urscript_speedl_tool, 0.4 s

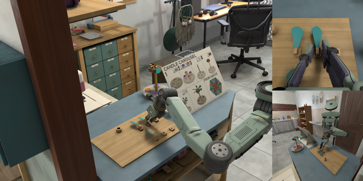R 1 832 1263, -38 80 47, 77 0 64, 20. Base. Camera 883, -3 46 89, 100 7 0

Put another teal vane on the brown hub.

speedl(in_tool([0.000, 0.000, 0.000, 0.00, 0.00, 0.00]), a=5)
rq_move(255)
set_base([0.000, 0.000, 0.000])
